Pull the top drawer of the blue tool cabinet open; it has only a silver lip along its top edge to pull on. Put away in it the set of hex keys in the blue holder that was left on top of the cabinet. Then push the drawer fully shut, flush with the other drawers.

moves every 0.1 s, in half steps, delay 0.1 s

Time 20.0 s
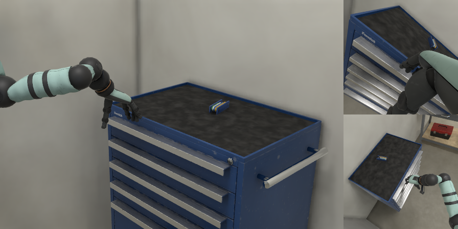C520 R454639609500600500572500570096t515488623i526605624m505606625r484606622l460602603e372602574

hold
E510501
E535502
E568504
E598506
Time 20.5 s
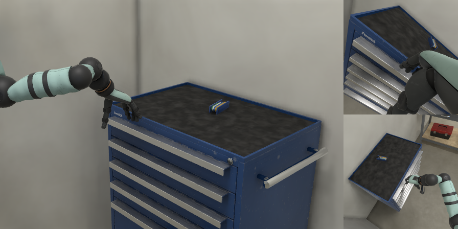C520 R454639609500600500572500570096t515488623i526605624m505606625r484606622l460602603e372602574

E613507
E609507
E586506
E552503
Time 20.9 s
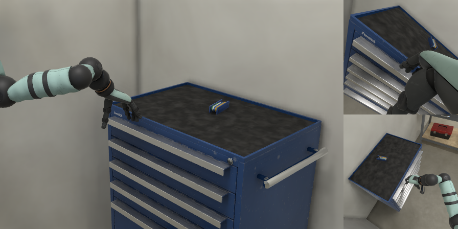C520 R454639609500600500572500570096t515488623i526605624m505606625r484606622l460602603e372602574

hold
hold
hold
hold
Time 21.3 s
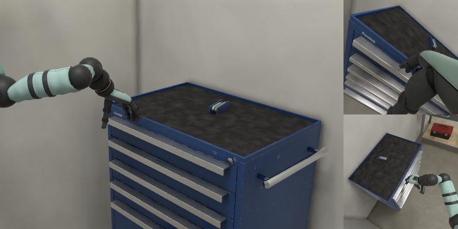C520 R454639609500600500572500570096t515488623i526605624m505606625r484606622l460602603e372602574

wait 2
R500498500
R500490500e500490500
R500474500e500474500
R500460500e501462499
R500450500e507456498
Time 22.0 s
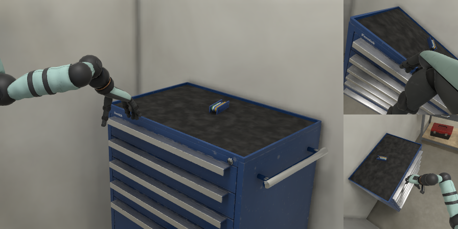C520 R454636609500600500572500570096t515488623i526605624m505606625r484606622l460602603e372600574

R500452500e506458500
R501458499e503460500
R500462500e500460500
R500460500e500460500
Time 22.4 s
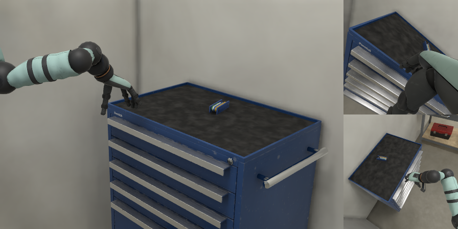C520 R454626609500600500572500570096t515488623i526605624m505606625r484606622l460602603e373590574

R500464500e497462500
R500474500e492464500
R500488500e493480502
hold
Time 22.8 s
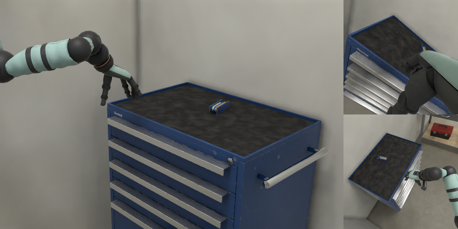C520 R454618609500600500572500570096t515488623i526605624m505606625r484606622l460602603e372581574

hold
hold
hold
hold
B504496500
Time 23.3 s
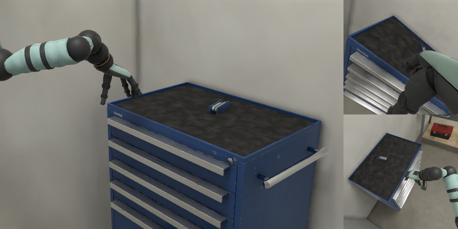C520 R454618609500600500572500570096t515488623i526605624m505606625r484606622l460602603e372581574

B510489500
B517481500
B524473500
B531467500
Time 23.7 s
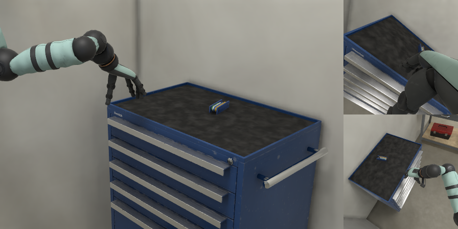C520 R460618609500600500572500570096t515488623i526605624m505606625r484606622l460602603e378581574

B536462500
B539458501
B541454501
B543452500
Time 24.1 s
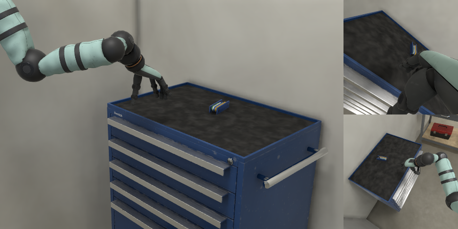C520 R483618608500600500572500570096t515488623i526605624m505606625r484606622l460602603e400581572

B544451500
B543452500
B542455500
B539458500
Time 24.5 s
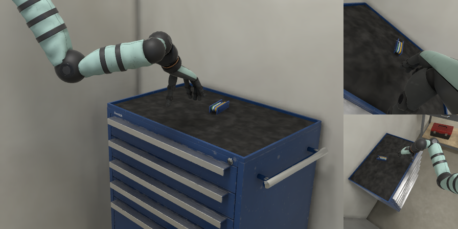C520 R512618606500600500572500570096t515488623i526605624m505606625r484606622l460602603e430581570

B535462501
B529467501
B524474500
B517481500
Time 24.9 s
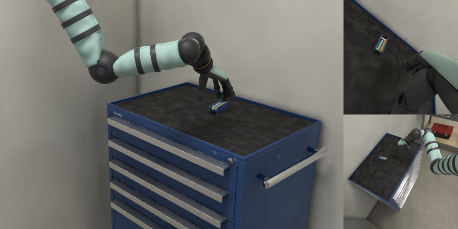C520 R538618605500600500572500570096t515488623i526605624m505606625r484606622l460602603e457581569

B510489500
hold
hold
hold
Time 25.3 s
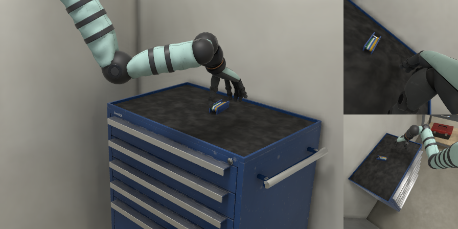C520 R543618605500600500572500570096t515488623i526605624m505606625r484606622l460602603e461581569

hold
hold
R490502524501500499500t500502501i500498501m500498500r500498500l500499501
R482506550504498496500t500505501i499495501m500494500r500495500l501496502
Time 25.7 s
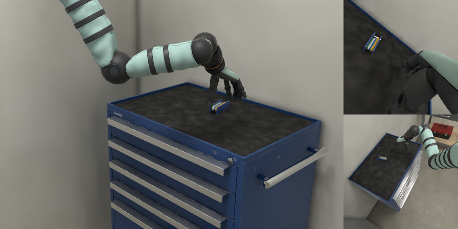C520 R543618605500600500572500570096t515488623i526605624m505606625r484606622l460602603e460581569

R470508571507498496500t500508501i499492501m500491500r501492500l501494503
R462506580508498494500t500510501i499491500m500490500r501490500l501493503
R453506583508498491500t500510500i499491500m500490500r501490500l501494503
R446504579508500491500t500510500i499490500m500490500r501490500l501494502
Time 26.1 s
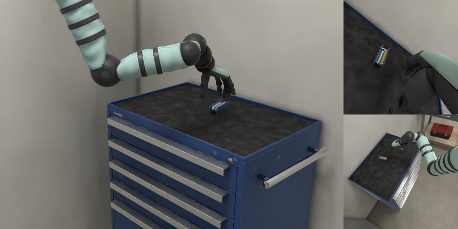C520 R535619621504600505570494571082t515498625i525595626m505595625r485595622l462595607e452585574

R437502573508500494500t500510500i499490500m500489500r501490500l502493502
R432500567508498494500t500511500i499489500m500489500r501489500l502492501
R426498559508498491500t500511500i499490500m500489500r501489500l502491501
R419496549508500491500t500503500i500499500m500499500r501494500l502492500
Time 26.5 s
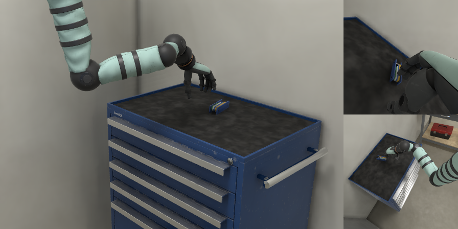C520 R521619638509599511569486571055t515512625i524581626m505581625r486582622l464585609e436589577

R413494538507502493500t501516498i499492499m500495499r500496500l502493500
R410490527507502496500t499500500i500497500m500497500l500499500
R405486514514510503500t500501500i500497500r500498500l500498500
R404482501521524512500
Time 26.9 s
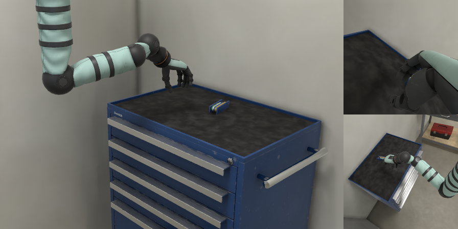C520 R502617645513598517570479568041t515520624i523575625m505576625r487576622l465578609e416590571

R406478487530538524500
R416474480539546532500
R439482480543548539500
R462496479544548540500
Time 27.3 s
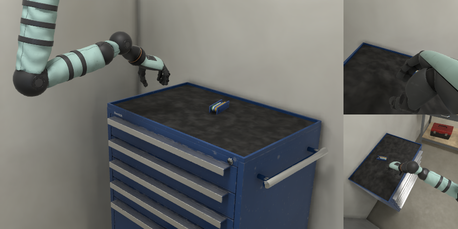C520 R481612643502592539590482539042t515518624i523575626m505576625r487576622l466576609e400587555

R461504471546548539500
R450510457547546537500
R443514444550546537500
R440518439550546537500
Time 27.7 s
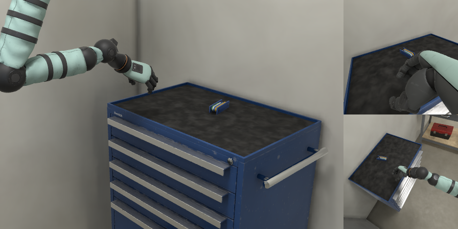C520 R472612636497572570600504500042t515518624i523575626m505576625r487576622l466576609e388580543

R441526437550544537500e427434443
R448538439551544539500e444440451
R458556448554542539500
R478572456554540536500
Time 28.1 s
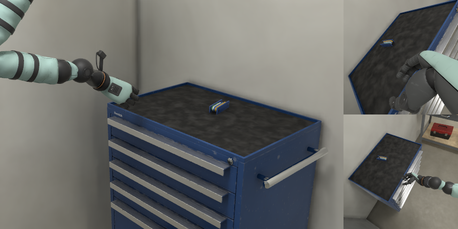C520 R460618624508540591589538476042t515518624i523575626m505576625r487576622l466576609e373566529

R491584469556540537500
R498590479557540539500
R505594480556536540500
R505594480556534540500
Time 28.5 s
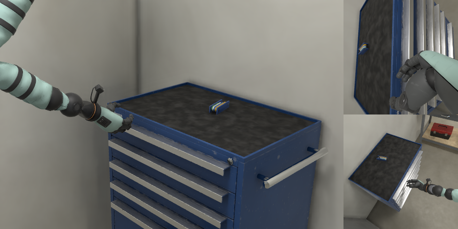C520 R459636617531504595565572476042t515518624i523575626m505576625r487576622l466576609e374567529

R507586479554534542500
R504576482553532543500
R505560483542526535500
R504540490527516524500
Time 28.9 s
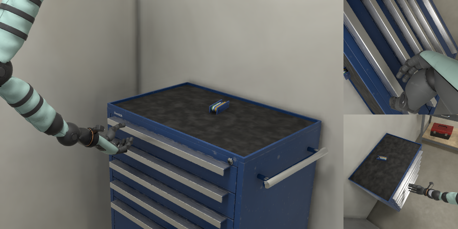C520 R461653612555480581536593499042t515518624i523575626m505576625r487576622l466576609e382574536

R501520496514508511500
R501506496504502504500
hold
hold
